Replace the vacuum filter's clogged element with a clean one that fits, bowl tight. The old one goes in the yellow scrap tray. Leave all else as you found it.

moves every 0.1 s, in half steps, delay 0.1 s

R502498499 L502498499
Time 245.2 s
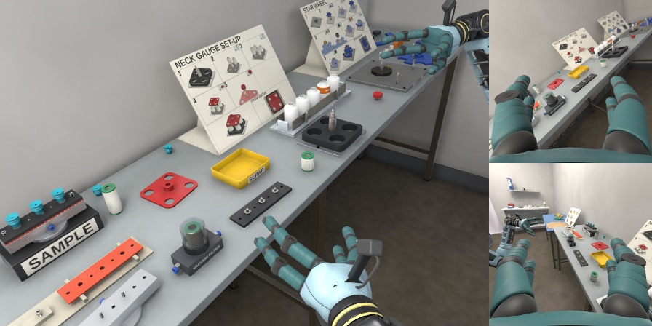C534 R586576459414507450450498586112t519434631i519566631m481566631r481434631e674635470 L514602349475507597589542520112t519566631i519434631m481434631r481566631e575658302

R502494499 L502494499
R502480499e500482500 L502480499e500482500
R502462499e500464500 L502462499e500464500
R504444499e498446501 L502444499e497448499
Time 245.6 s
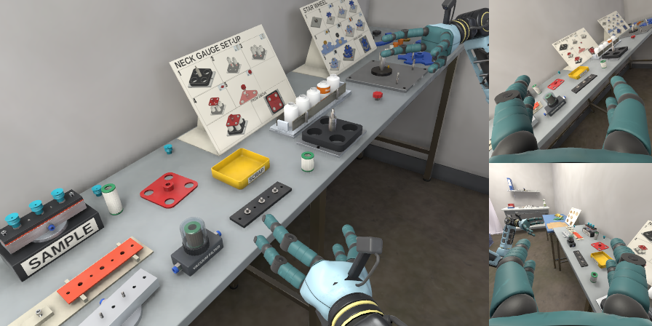C534 R586575459414507450450499586112t519434631i519566631m481566631r481434631e674634470 L514601349475507597589541520112t519566631i519434631m481434631r481566631e574658302

R504436499e497440503 L504434499e493440498
R502436499e497438503 L502434499e493440498
R502440499e498442501 L502438499e497442499
R502446499e501446497 L502448499e503446501
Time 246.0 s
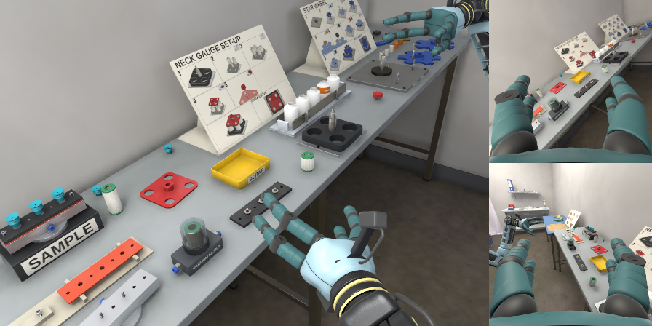C534 R586565459414507450450499586112t519434631i519566631m481566631r481434631e674625471 L514591349475507597589542520112t519566631i519434631m481434631r481566631e574649302

R504460499e504458494 L502462499e510454505
hold
hold
L502496499
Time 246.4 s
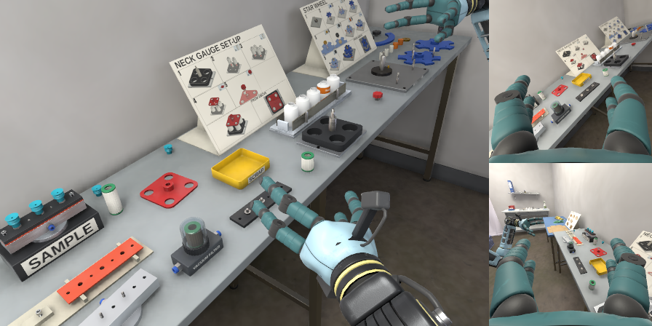C534 R587559459414507450450498586112t519434631i519566631m481566631r481434631e674618470 L514585349475507597589542520112t519566631i519434631m481434631r481566631e575641302

hold
hold
hold
B502502500
B507508500
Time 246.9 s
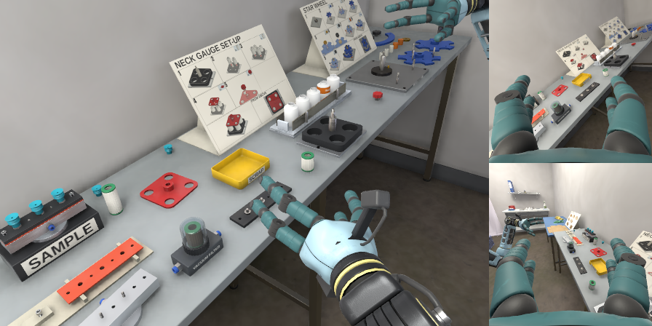C534 R587559459414507450450499586112t519434631i519566631m481566631r481434631e674618470 L514585349475507597589542520112t519566631i519434631m481434631r481566631e575641302

L499500498 B516518500
R492500496 B524528500
B531536500
B537542501
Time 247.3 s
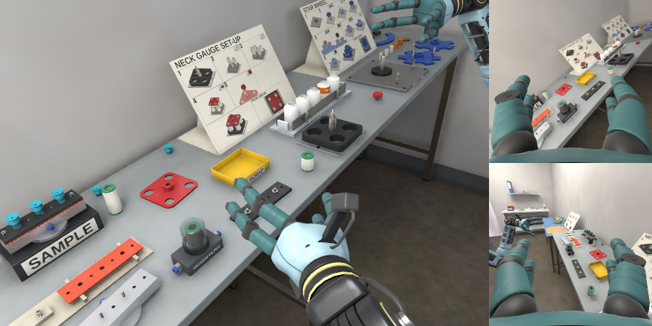C534 R575559458414507450450499586112t519434631i519566631m481566631r481434631e665617469 L503585347475507597589542520112t519566631i519434631m481434631r481566631e565641301

B540545501
B541546500
B540545500
B537542501
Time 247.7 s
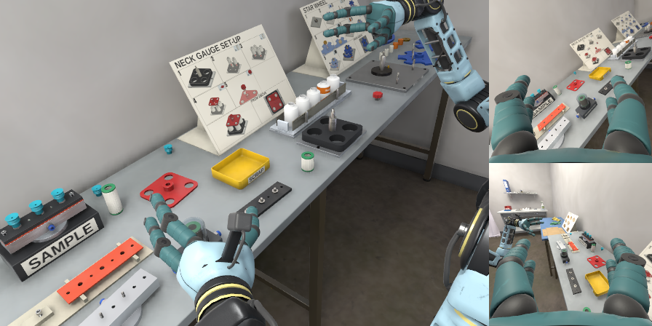C534 R548559454414507450450499586112t519434631i519566631m481566631r481434631e639618465 L476585343475507597589541520112t519566631i519434631m481434631r481566631e540641297

B532536501
B525529500
B517520500
B508510500
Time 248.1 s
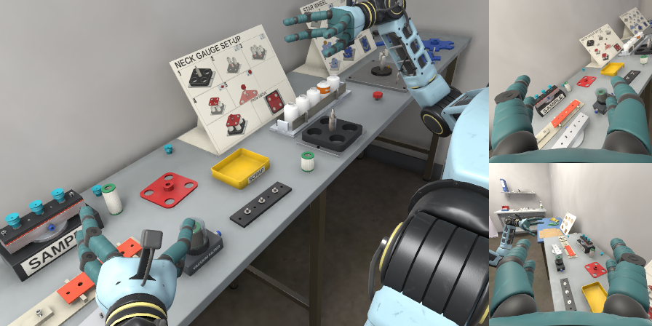C534 R528559451414507450449499586112t519434631i519566631m481566631r481434631e618618462 L456585340475507597589541520112t519566631i519434631m481434631r481566631e519641294

hold
hold
hold
hold
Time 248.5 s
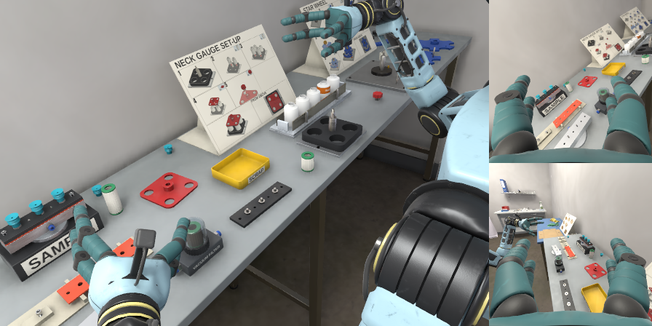C534 R528559451414507450449498586112t519434631i519566631m481566631r481434631e615618462 L456585340475507597589542520112t519566631i519434631m481434631r481566631e516641293

hold
hold
hold
hold
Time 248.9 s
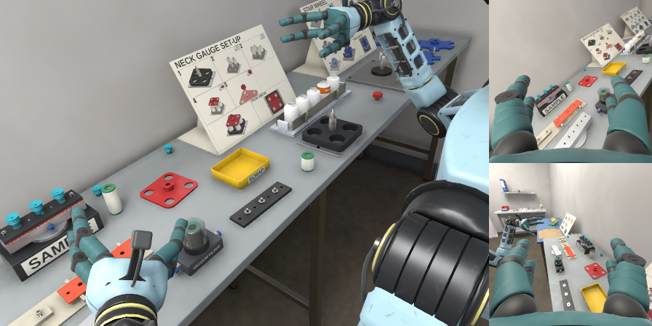C534 R527559451414507450449499586112t519434631i519566631m481566631r481434631e615618462 L455585340475507597589542520112t519566631i519434631m481434631r481566631e516641293

hold
hold
R489516487502498499500t500508500i500492500m500492500r500508500 L503504508492504503500t500492500i500508500m500508500r500491500
R474534475503494497500t500512500i500488500m500488500r500512500 L504510518484508503500t500488500i500512500m500512500r500488500
R452560459504490494500t500511500 L507518532473514507500t500488500i500512500m500512500r500488500
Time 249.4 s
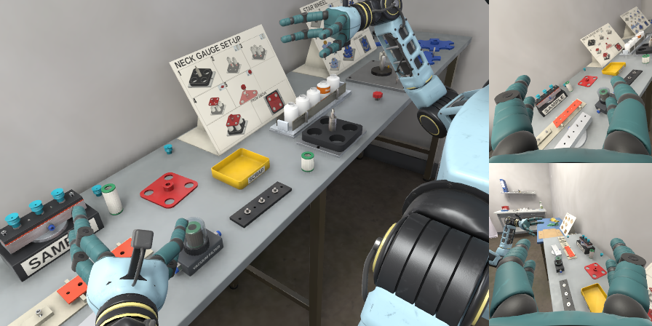C534 R526560450414507449449498586108t519438632i519562632m481562632r481438632e614618461 L455585341476509597589542518109t519562631i519437631m481437631r481562631e515640293

R437580447506488492500t500511499i500489499m500489499r500511499 L505524540465518508500t500489500i500511500m500511500r500489500
R427594441508486491500t500507500i500493500m500493500r500507500 L507528546459520510500t500489500i500511500m500511500r500489500
R423600436508484491500t500509500i500487501m500487501r500513501 L508530548457522511500t500489500i500511500m500511500r500489500
R422602434508484491500t500504500i500496500m500496500r500504500 L509530550455522511500t500489500i500511500m500511500r500489500
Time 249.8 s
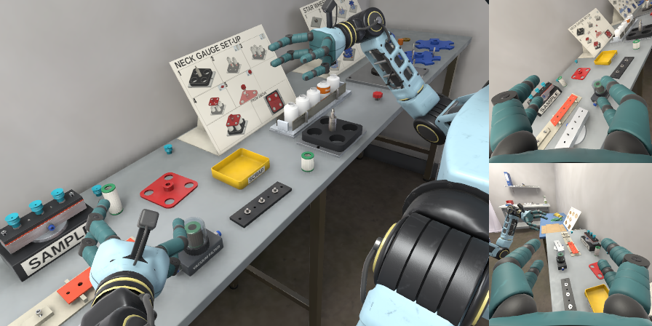C534 R517571443418512445444498583084t519450631i519551631m481551631r481449631e611621459 L456589346483524596588548504084t519549631i519449631m481449631r481550631e511637289

R422602432508484491500t500510500i500485500m500485500r500515500 L509530550455522509500t500498500i500504500m500504500r500496500
R422604432509484489500t500522498i500468495m500468495r500532495 L509530550455522509500t500486499i500521498m500521498r500479498
R422604432509484489500t500498500i500502499m500502499r500498499 L509530550455524509500t500499500i500501500m500501500r500499500
R422604434509486489500 L509528550455524511500t500485498i500520497m500520497r500480497
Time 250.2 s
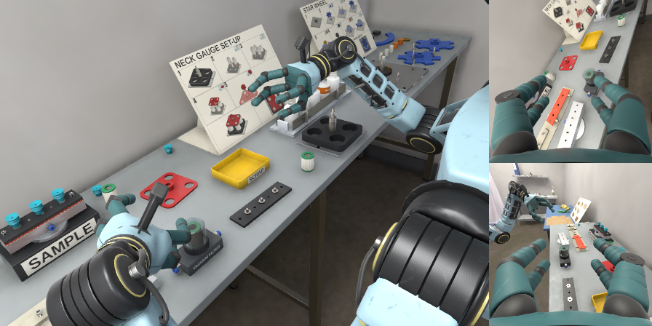C534 R504587432424518438436498577057t519462631i519536632m481536632r481464632e605625454 L457595355493546588584550480064t519540631i519460631m481460631r481540631e503629284

R422604434509486490500e443514463 L509528550455522511500t500503500i500495500m500495500r500505500
R422604434509486490500 L509528550457522511500i500496500m500496500
R424606433509484490500i500504500m500504500r500496500 L509528550457522511500e442426509
R429608436509484490500 L509530552457522511500e441432527
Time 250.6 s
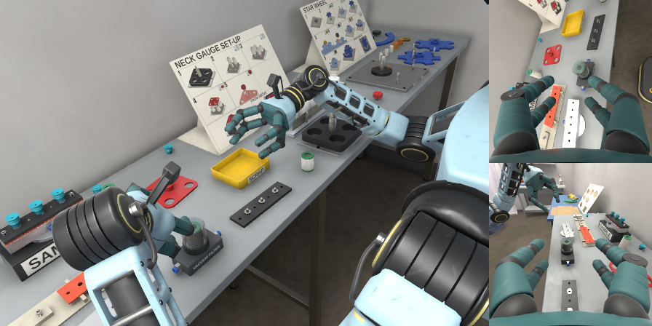C534 R491605422431525432430498571074t519454631i519544631m481544631r481456631e596627449 L458600363501567574577547457052t519535631i519467631m481467631r481533631e494617281

R439610441509486490500 L509530552455522511500
R454596452507488491500 L509530552455522511500t500501500e445440551
R469578466506490494500 L510530554455522511500e449444562
R484550478 L510530554457522511500e455448571
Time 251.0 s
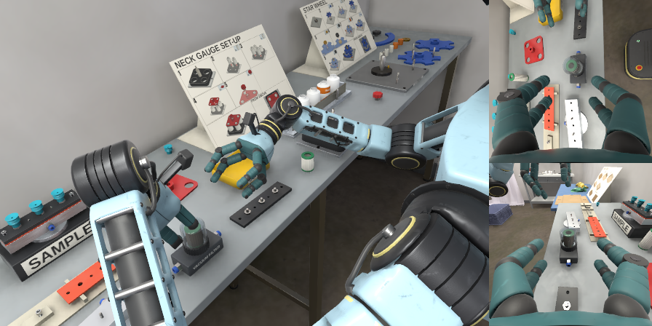C534 R480622412438532428424499565076t519454631i519546631m481546631r481454631e587628443 L459606371505583555568538437059t519537631i519462631m481462631r481538631e484607287

R494530487 L513530555457524511500e458452582
R498514494 L513530557456524513500e464454586
L513530557456524513500e469452589
L511530556456522513500e476454591
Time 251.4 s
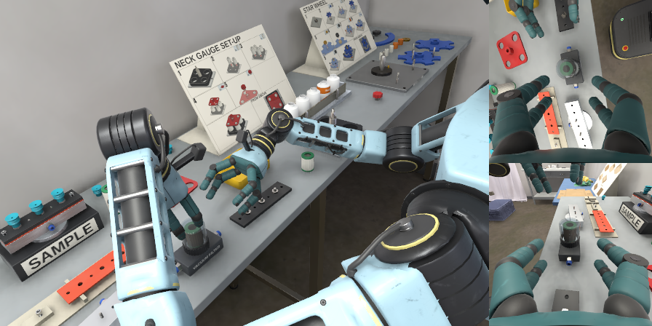C534 R478629409441534427422500563076t519454631i519546631m481546631r481454631e585628440 L461612380506596529555521420060t519538631i519462631m481462631r481538631e476597303

L509530552458522512500e482450589
L509524544463518510500e488454582
L507518533471516508500e494458561
L505510521481510507500e497466539
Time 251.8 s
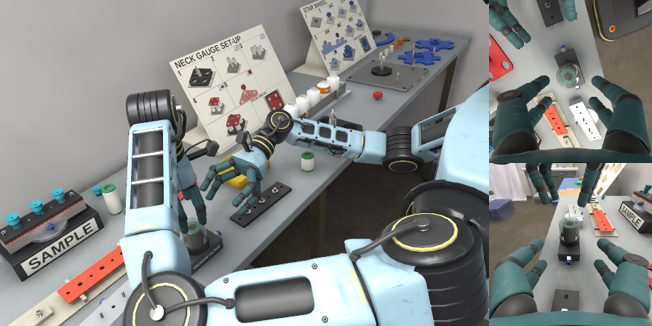C534 R478629409441534427422500563076t519454631i519546631m481546631r481454631e585628440 L462617387503600508545506411060t519538631i519462631m481462631r481538631e474591313

L504506511e498476520
Le499486509
hold
hold
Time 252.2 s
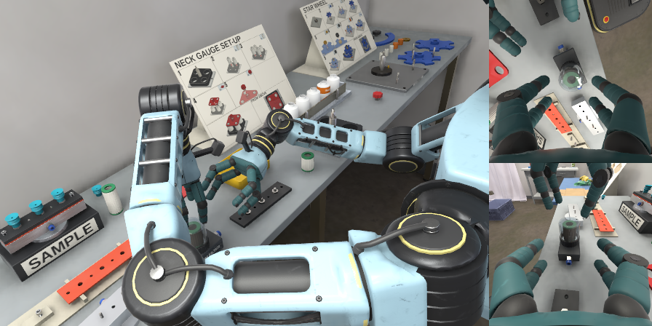C534 R478629409441534427422500563076t519454631i519546631m481546631r481454631e585628440 L462619390500600500541500409060t519538631i519462631m481462631r481538631e474587318

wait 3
L504498501
R506498500 L506498500
hold
hold
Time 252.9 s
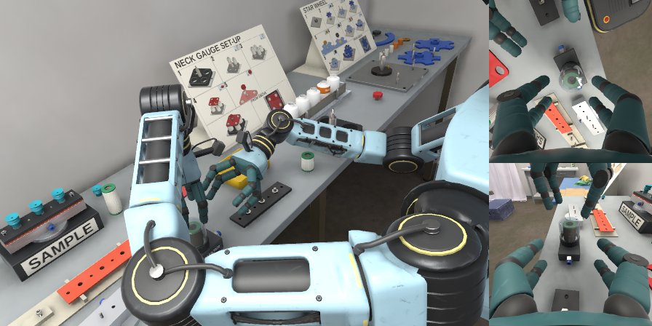C534 R478629409441534427422500563076t519454631i519546631m481546631r481454631e585628440 L462619390500600500541500409060t519538631i519462631m481462631r481538631e474587318

R504498499
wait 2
R495512487499502498500
R487526475499504498500 L504500499e499492498
R481540462 L504514499e499490492
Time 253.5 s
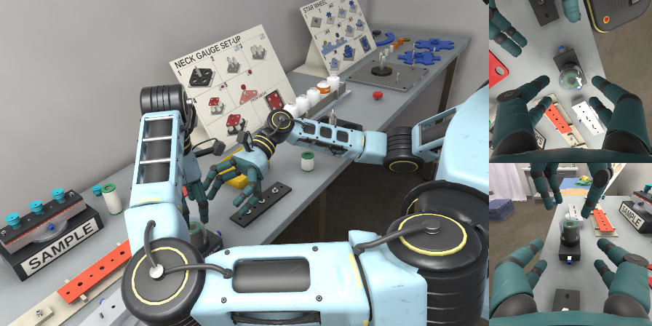C534 R478629409441534427422500563076t519454631i519546631m481546631r481454631e585628440 L463619390500600500541500409060t519538631i519462631m481462631r481538631e474587318

R474546456500506500500 L505532496e499490490
R472546457 L505544496
R474542460 L503546497
R478536465 L503542497
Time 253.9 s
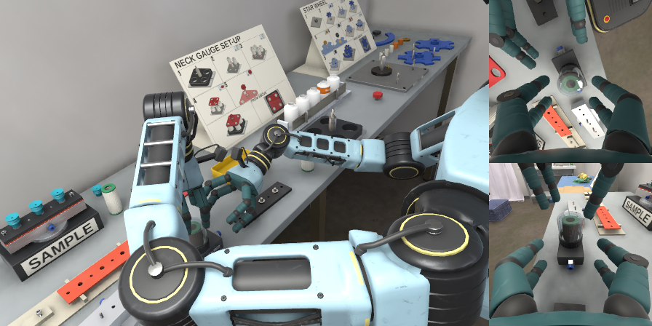C534 R474636402439534428424501565076t519454631i519546631m481546631r481454631e583630436 L463623390500600500541500409060t519538631i519462631m481462631r481538631e473585316

R479528471 L504538499
R487520479 L504528499
R493510486 L503516501
R498504494 L503506501
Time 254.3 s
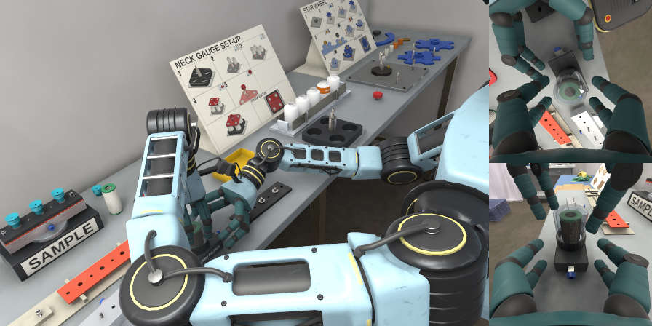C534 R470642397439534429424501565076t519454631i519546631m481546631r481454631e580630432 L463629389500600500541500409060t519538631i519462631m481462631r481538631e474588315

R501502497500502500500
hold
Rt500506500i500494500m500494500r500506500 Lt500494500i500506500m500506500r500494500
Rt500512500i500488500m500488500r500512500 Lt500488500i500512500m500512500r500488500
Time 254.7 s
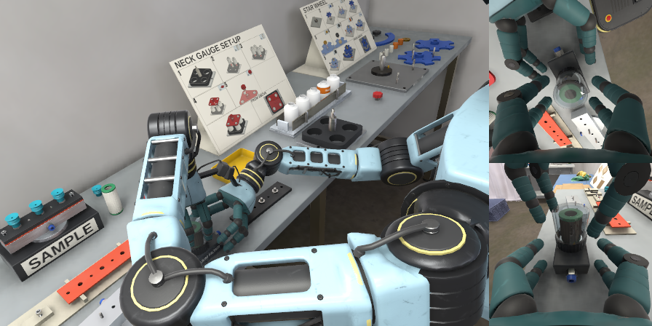C534 R469642396438534429425500566076t519454631i519546631m481546631r481454631e580630431 L463630389500600500541500409060t519538631i519462631m481462631r481538631e474588315

Rt500512500i500488500m500488500r500512500 L502500499t500488500i500512500m500512500r500488500
Rt500512500i500488500m500488500r500512500 Lt500489500i500512500m500512500r500488500
Rt500504500i500494500m500494500r500506500 Lt500492498i500512497m500512497r500488497
Rt500512497i500480496m500479496r500520496 Lt500483494i500526490m500527490r500473490
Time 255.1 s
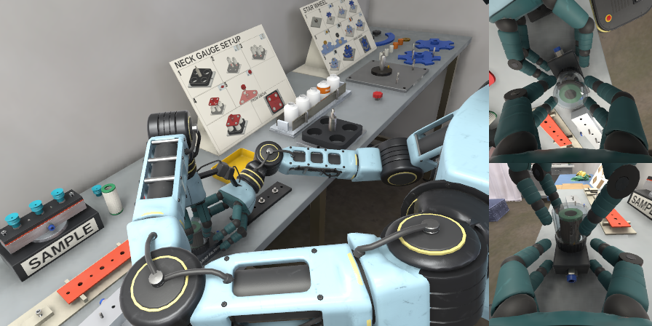C534 R469643396438534429425501566052t519466631i519535631m481536631r481465631e580630431 L463630389500600500541500409036t519526631i519474631m481473631r481527631e474588315

Rt500522493i500465487m500462487r500536487 Lt500479492i500531486m500533486r500467486
Rt500524491i500463484m500457483r500541483 Lt500482493i500528488m500530487r500470487
Rt500493502i500510503m500495500r500504500 Lt500483494i500527489m500529488r500471488
Ri500521506m500495500 Li500527488r500470487
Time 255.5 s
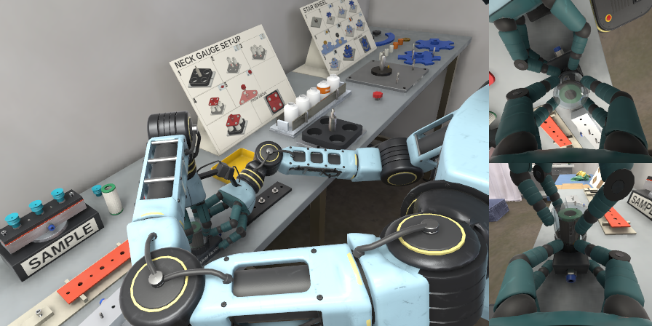C534 R469643397438534429425501566007t519487626i519510625m481533631r481467631e580630431 L463631389500600500541500409030t519523630i519477630m481476631r481525631e474588315

Rt500481506m500494500r500505500 Lt499481493i500531486m500533485r500467485
Rt500493502i500521505m500491499r500507500 Lt499484494i500527489m500529488r500471488
Ri500506501m500490499r500508499 Lt499485495i500525490m500526489r500473489
Rm500489499r500509499 Li500524490
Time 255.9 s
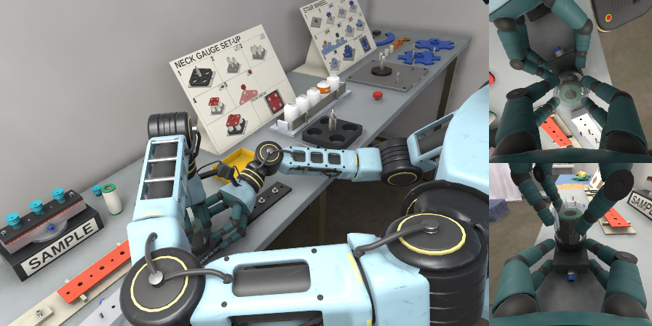C534 R469643397438534429425500566042t519470631i519529631m481535632r481466631e580630431 L463631389500600500541500409030t519523630i519477630m481476631r481525631e474588315

Rt500501500i500498500m500488499r500510499
Rm500487498 L504496501500492500500
Rm500486498r500511499 L504496501500454500500
Rr500512499 L504496501500412500500t499484494i500526489m500528488r500471488
Rm500484497r500513498 L502496499500380500500t500481492i500530486m500532485r500468485
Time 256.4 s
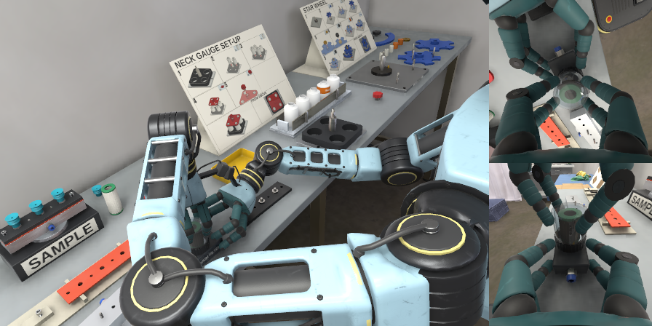C534 R469642397438534429425500566042t519471631i519529631m481535632r481467632e580630431 L463631389500600500552500415030t519523630i519477630m481475631r481525631e474588315

Rm500482497 L500498500501362502500t500478491i500534483m500536482r500464482
Rm500481496r500513498 L500498500501356502500t500476490i500536481m500539480r500462480
Rm500480496 L502498499501354502500t499476490i500537480m500539479r500461479
Rm500479495r500514497 L502496499501354502500
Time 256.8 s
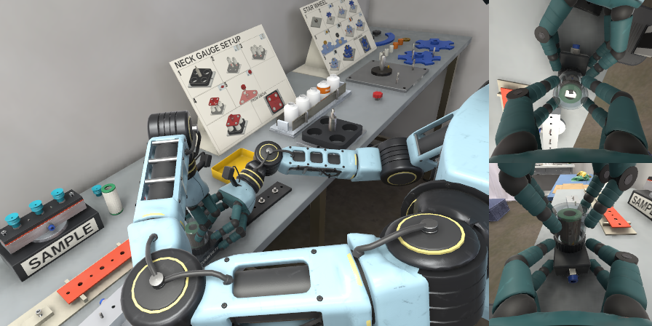C534 R469642396439534429424500566042t519471631i519529631m481535632r481468632e580630431 L463631389500600500593500463030t519522629i519477630m481476631r481524630e474589315

Rm500478495r500515497 L503496501501354502500
Rr500516497 L503496501501356502500
Rm500477494 L503496501501356502500
Rr500518496 L502496499503356501500
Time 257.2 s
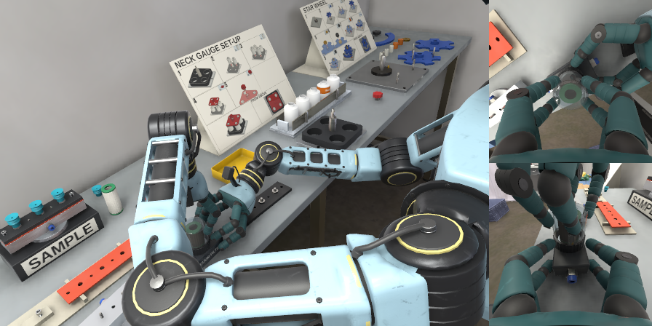C534 R469643396438534429425500566042t519471631i519529631m481534632r481467632e580630431 L463631389500600499591500541029t519522630i519477630m481476631r481524630e474590315

Rm500476494 L502496499503356501500
Rm500475494r500520496 L504496499500356500500
Rm500475493r500520495 L504496501500354500500
Rm500474493r500521495 L503496501500354500500t499477491i501536481m501538480r501462480
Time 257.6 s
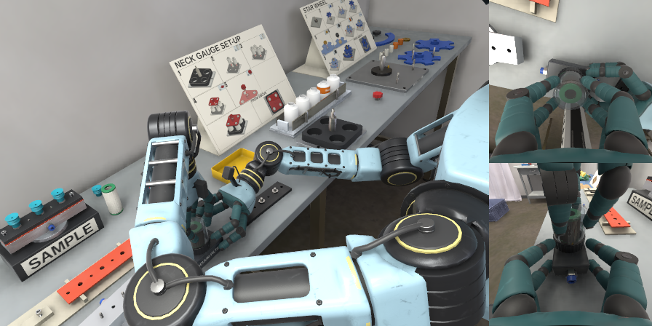C534 R469643397438534429425500566042t519471631i519529631m481533631r481467632e580630431 L463630389500600500534500594029t519522630i519477630m481476631r481524630e474591315

Rr500522495 L503496501501356502500
Rm500473492r500523494 L503496501501356502500
Rm500472492r500524494 L503496501501356502500
Rr500524493 L503496501501356502500
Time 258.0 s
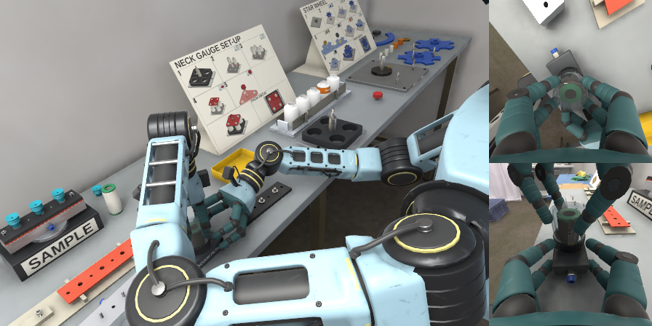C534 R469643397438534429425500566042t519471631i519529631m481533631r481466632e580630431 L463630389500600500456500590030t519522630i519477630m481476631r481524630e474592315

Rm500471492r500525493 L503498501501356502500
Rm500470491r500526493 L503498501501356502500e499492503
Rr500526492 L503498501500356500500
Rm500469491r500527492 L503496501500354500500e497484499
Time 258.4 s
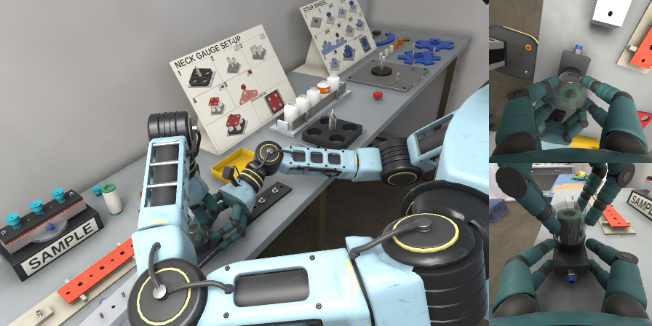C534 R469643397438534429425500566042t519471631i519529631m481533631r481467632e580630431 L463630389500600500405500531030t519522630i519477630m481476631r481524630e474593316

Rm500468490r500528492 L503498501500354500500
Rr500528491 L501498502501354502500
Rm500467490r500529491 L503498501499356503500
Rm500466489 L502498499498356501500
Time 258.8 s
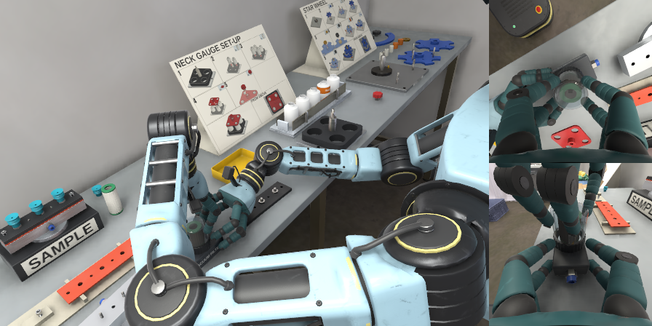C534 R469643397438534429425500566042t519471631i519529631m481533631r481467631e580630431 L463630389501600500412501452030t519522630i519477630m481476631r481524630e474591315

Rr500530490 L500498500500364500500t499483494i501528488m501530487r501470487
Rm500465489r500531490 L500498500500398500500t500494498i500510497m500511497r500489497
Rm500464488 L502498499501438502500t500501500i500499500m500499500r500501500
Rr500532489 Lt500503500i500497500m500497500r500503500
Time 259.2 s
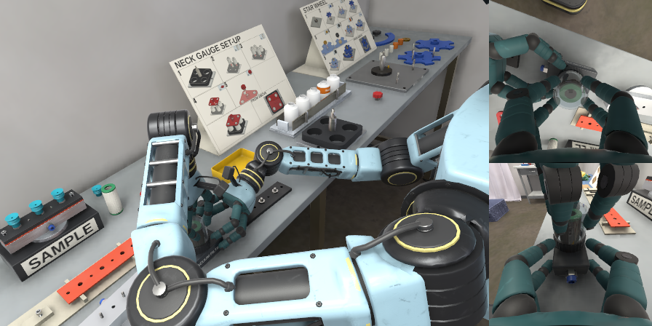C534 R469643397438534429425501566042t519471631i519529631m481533631r481467631e580630431 L463630390501600500467500406031t519523630i519477630m481475631r481525630e474592316

Rm500463487 L502498499500496500500t500505500i500495500m500495500r500505500
Rr500533489 L502498499500542500500t500510501i500490500m500491500r500509500
Rm500462487r500534488 L502498499500588500500t499511501i500489500
Rm500461486 L502500499500624500500t499507501i500493500m500495500r500505500
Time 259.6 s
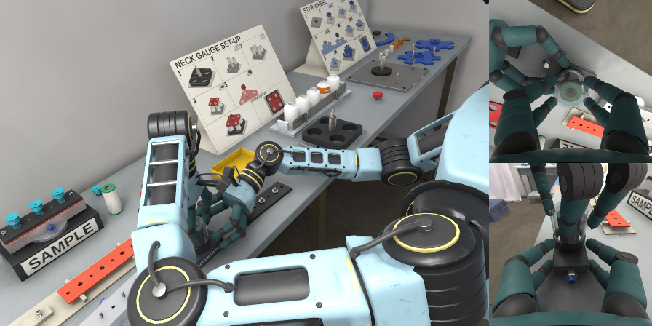C534 R469643397438534429425500566042t519471631i519529631m481533631r481467631e580630431 L463630389500600500473500404042t519529630i519471630m481470631r481530631e474593316

Rr500535488 L504500499500640500500t499502500i500498500
Rm500460485r500536487 L502498499500646500500t500499500
L502498499501648502500
Rm500459485r500537486 L502498499501648502500
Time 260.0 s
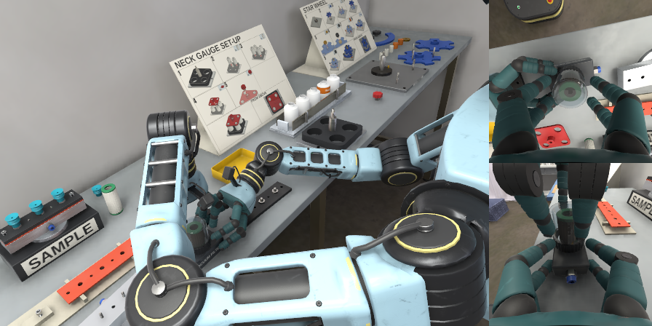C534 R469643397438534429425500566042t519471631i519529631m481533631r481467631e580630431 L463630389501600500416501445054t518535631i519465630m481466631r481534631e474592315

Rm500459484 L504498501501648502500
Rm500458484r500538486 L504498501500648500500
Rr500539485 L504498501500650500500
L504498499500650500500
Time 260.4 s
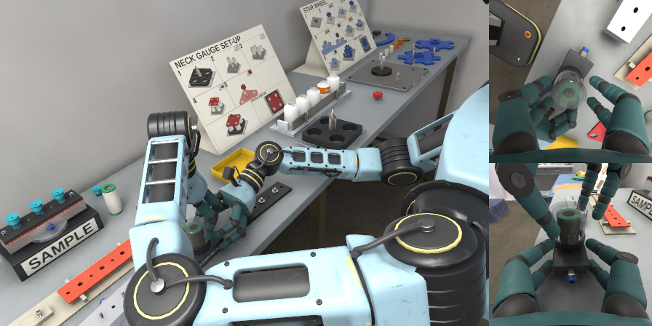C534 R469643397438534429425500566042t519471631i519529631m481533631r481467631e580630431 L463630389500600500403500524054t519535631i519465630m481466631r481534631e474591315

L504498499501650502500
Rr500540485 L502498499501648502500
L502498499501648502500
Rr500541484 L503498501500648500500
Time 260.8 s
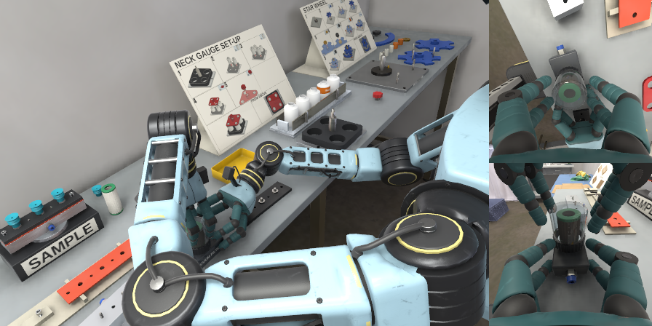C534 R469643397438534429425500566042t519471631i519529631m481533631r481467631e580630431 L463630389500600500453500588054t519535631i519465630m481466631r481534631e474590315

L504498501500648500500
L504498501500648500500
Rr500542484 L504498499500650500500
L502498499500650500500
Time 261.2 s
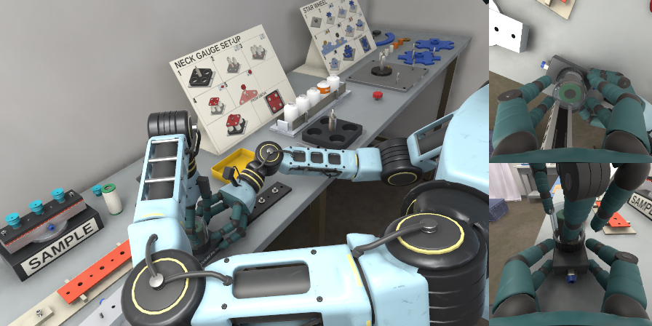C534 R469643397438534429425500566042t519471631i519529631m481533631r481467631e580630431 L463630389500600500533500595054t519535631i519465630m481466631r481534631e474589315

L502498499500650500500
L502498499500648500500
L504498499500642500500t500494500i500506500m500506500r500494500
L504498499500604500500t500488500i500512500m500512500r500488500
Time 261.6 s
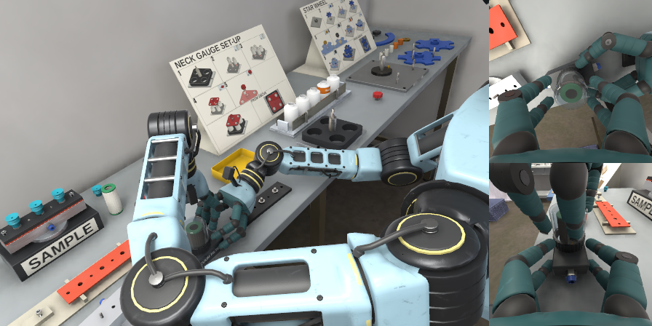C534 R469643397438534429425500566042t519471631i519529631m481533631r481467632e580630431 L463630389500600500592500540054t519535631i519465630m481466631r481534631e474588315

L503500501500562500500t500488500m500512500
Lt500497500i500505500m500506500r500495500
Rr500542483 L502498499t500487496i500520494m500521493r500478493
Lt500476490i500536483m500537482r500461482
